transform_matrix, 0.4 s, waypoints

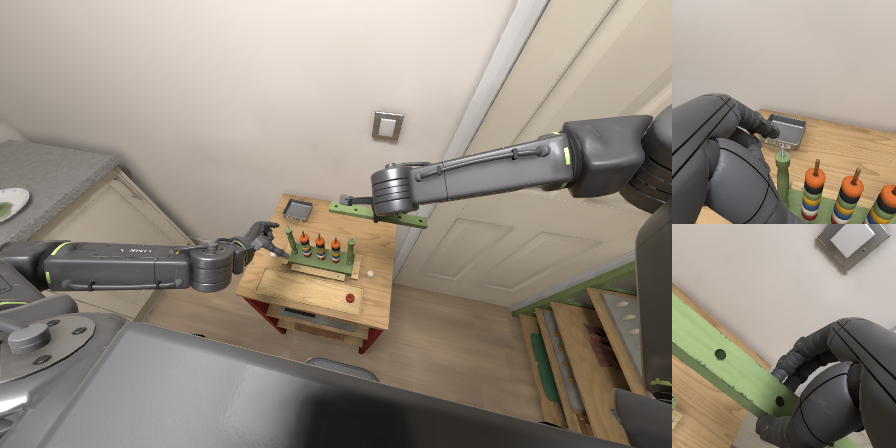R 483 -10 1148, 0 0 -100, 100 -2 0, 23, tips 12 22 104, 20 57 105, 6 58 105, -8 36 48, -18 35 43. L 396 221 1085, 36 -53 -77, -83 -56 0, 60, tips 12 10 103, 13 -89 104, 5 -36 62, -8 -34 55, -18 -33 49. Base. Head 12 54. Camera 126 17 1580, 57 12 -81, 21 -98 0
right matrix: 0.015 1.000 0.001 0.483 1.000 -0.015 0.001 -0.010 0.001 0.001 -1.000 1.148; gripper: 0.023; thumb: 0.012 0.022 0.104; index: 0.020 0.057 0.105; middle: 0.006 0.058 0.105; ring: -0.008 0.036 0.048; little: -0.018 0.035 0.043
left matrix: 0.430 -0.829 0.358 0.396 -0.636 -0.559 -0.532 0.221 0.641 0.001 -0.767 1.085; gripper: 0.060; thumb: 0.012 0.010 0.103; index: 0.013 -0.089 0.104; middle: 0.005 -0.036 0.062; ring: -0.008 -0.034 0.055; little: -0.018 -0.033 0.049
base: 0.000 0.000 0.000
head: 0.210 0.944

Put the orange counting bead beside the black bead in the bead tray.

right matrix: 0.015 1.000 0.001 0.483 1.000 -0.015 0.000 -0.012 0.000 0.001 -1.000 1.148; gripper: 0.009; thumb: 0.015 0.037 0.100; index: 0.019 0.049 0.103; middle: 0.005 0.049 0.102; ring: -0.008 0.036 0.047; little: -0.018 0.034 0.043
left matrix: 0.428 -0.830 0.357 0.396 -0.637 -0.557 -0.533 0.219 0.641 0.001 -0.767 1.086
base: -0.006 -0.101 -0.005
